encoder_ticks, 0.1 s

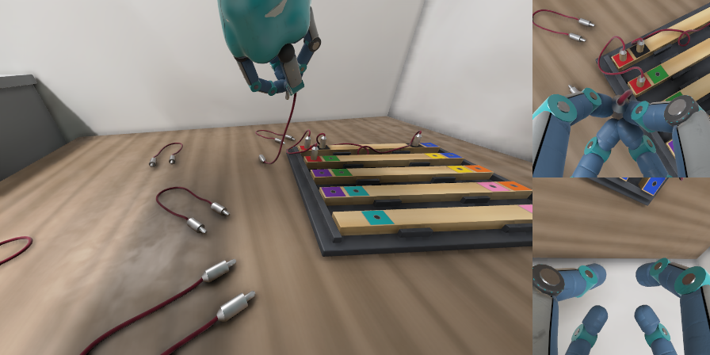R joints 42 94 -25 123 71 -82 59, 460 -457 207, 51 -23 -83, 81 -20 55, 35, tips 0 -24 123, 24 0 123, 0 24 123, -24 0 123. L joints 93 31 -77 118 -136 76 39, 452 -48 174, 64 -37 -67, 6 -85 52, 4, tips 0 10 120, 15 0 122, 0 -7 118, -4 0 117. Torso joints 367. Base. Head -3 32. Camera 167 -5 200, 85 -4 -52, -5 -100 0
2521,3122,1759,3444,2854,1115,2720,35,0,-24,123,24,0,123,0,24,123,-24,0,123,3111,2401,1171,3393,501,2916,2492,4,0,10,120,15,0,122,0,-7,118,-4,0,117,367,0,0,2048,2014,2407

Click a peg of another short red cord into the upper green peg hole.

2521,3123,1759,3444,2854,1116,2720,34,0,-25,123,24,0,123,0,25,123,-24,0,123,3072,2310,1137,3301,431,2891,2513,0,0,-1,113,-10,-2,105,0,7,109,7,0,108,367,0,0,2048,2014,2407
